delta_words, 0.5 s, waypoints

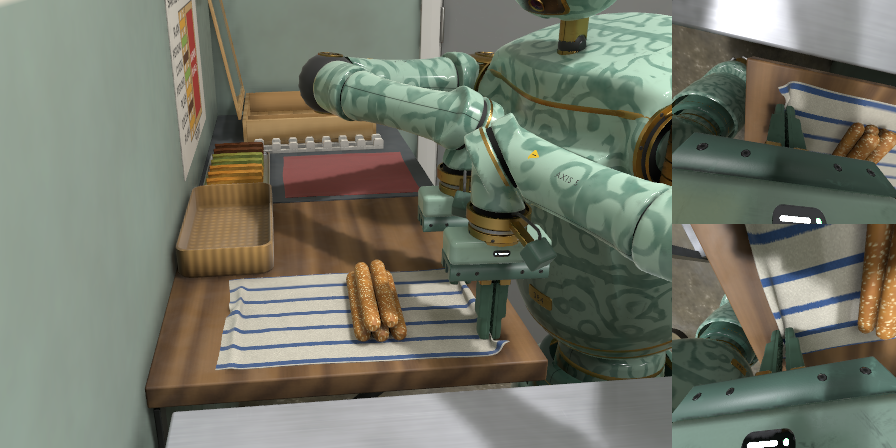R 160 434 848, 0 100 0, -100 0 -5, 6. L 171 434 710, -1 100 0, -100 -1 -6, 2. Base. Camera 448, -1 39 92, 100 2 0

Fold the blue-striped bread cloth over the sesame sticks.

R left 38 up 61 near 2 tipaway 0 close 2 L left 38 up 61 near 3 tipright 1 close 2 B500500500
